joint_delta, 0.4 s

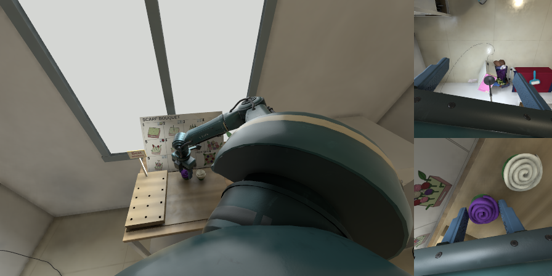R joints 58 65 -92 92 -106 60 125, 408 -385 50, 0 0 -100, -100 7 0, 52. L joints 120 88 -88 133 114 -112 79, 268 337 419, 0 -1 -100, -48 88 -1, 110. Torso joints 475. Base. Head -57 40. Camera 76 -71 652, 42 -64 -64, -84 -55 0

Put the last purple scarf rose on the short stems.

R534563525564524554491490 L500500500500500500501500
